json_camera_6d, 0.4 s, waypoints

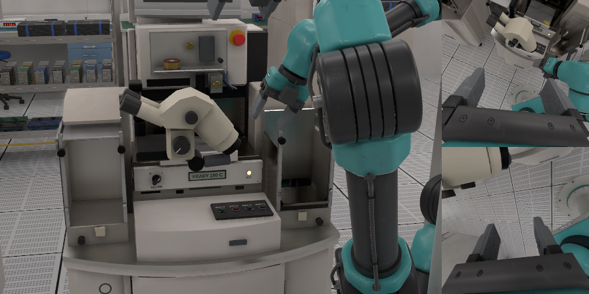R 108 -67 1318, -45 81 38, 89 36 27, 58. L 34 -256 1086, -32 48 82, 91 -10 41, 94. Camera 1557, 0 -95 -32
{"right": {"position": [0.108, -0.067, 1.318], "rotation": [-0.081, -0.464, 0.882, 0.890, 0.365, 0.274], "gripper": 0.058}, "left": {"position": [0.034, -0.256, 1.086], "rotation": [-0.280, -0.871, 0.404, 0.906, -0.100, 0.412], "gripper": 0.094}}

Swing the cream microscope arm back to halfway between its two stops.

{"right": {"position": [0.120, -0.074, 1.310], "rotation": [-0.080, -0.453, 0.888, 0.891, 0.368, 0.268], "gripper": 0.094}, "left": {"position": [0.035, -0.256, 1.086], "rotation": [-0.280, -0.871, 0.404, 0.905, -0.099, 0.413], "gripper": 0.094}}
